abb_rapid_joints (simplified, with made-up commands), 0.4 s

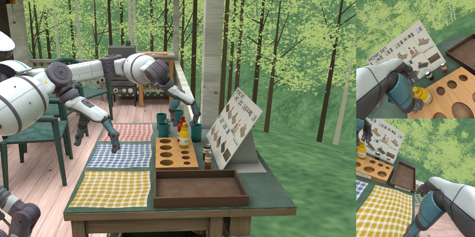R joints 123 48 -68 125 63 -97 70, 683 -119 198, 0 0 -100, 100 0 0, 119, tips 21 -14 152, 30 130 154, 6 130 155. L joints 136 50 -93 94 63 -78 65, 884 296 159, -1 1 -100, -95 -32 0, 54, tips 21 -21 153, 34 -94 154, 9 -95 154. Torso joints 283. Base. Camera 1215 -1056 633, -24 92 -31, 97 26 1
T_ROB_R: MoveAbsJ [122.6,47.8,-68.1,124.6,63.2,-96.6,70.1], v10, fine, tool0;
T_ROB_R: g_MoveTo 119.0;
T_ROB_R: Set_thumb [21.3,-13.5,151.9];
T_ROB_R: Set_index [30.0,129.6,153.6];
T_ROB_R: Set_middle [5.7,130.3,154.5];
T_ROB_L: MoveAbsJ [135.5,50.3,-92.6,94.1,63.1,-78.0,64.7], v10, fine, tool0;
T_ROB_L: g_MoveTo 53.7;
T_ROB_L: Set_thumb [21.4,-20.8,153.0];
T_ROB_L: Set_index [33.6,-94.4,154.2];
T_ROB_L: Set_middle [9.0,-95.4,154.4];
Set_torso [283.5];
Set_base [0.0,0.0,0.0];

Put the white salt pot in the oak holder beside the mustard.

T_ROB_L: MoveAbsJ [138.1,50.3,-92.1,93.5,65.2,-79.8,63.0], v100, fine, tool0;
T_ROB_L: g_MoveTo 54.0;
T_ROB_L: Set_thumb [21.5,-20.2,153.0];
T_ROB_L: Set_index [33.5,-94.6,154.2];
T_ROB_L: Set_middle [8.8,-95.8,154.4];
